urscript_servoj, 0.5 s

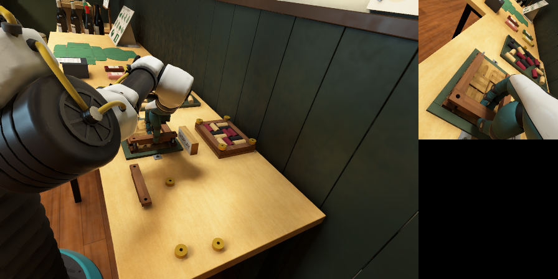R joints -13 37 108 56 -59 -34, 362 -324 56, 0 1 -100, 77 64 1, 18, tips 15 29 124, 24 61 126, 6 62 125, -10 43 56, -22 42 51. Torso joints 442. Base. Camera -179 -559 430, 84 10 -53, 21 -96 15
servoj([-0.2324, 0.6504, 1.8813, 0.9792, -1.0281, -0.6000])
rq_move(208)
set_thumb([0.015, 0.029, 0.124])
set_index([0.024, 0.061, 0.126])
set_middle([0.006, 0.062, 0.125])
set_ring([-0.010, 0.043, 0.056])
set_little([-0.022, 0.042, 0.051])
set_torso([0.442])
set_base([0.000, 0.000, 0.0000])

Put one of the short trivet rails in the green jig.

servoj([-0.2368, 0.6388, 1.8671, 0.9732, -1.0085, -0.6158])
rq_move(247)
set_thumb([0.016, 0.040, 0.122])
set_index([0.023, 0.054, 0.124])
set_middle([0.006, 0.057, 0.123])
set_little([-0.021, 0.041, 0.052])
set_base([0.000, 0.000, -0.0001])
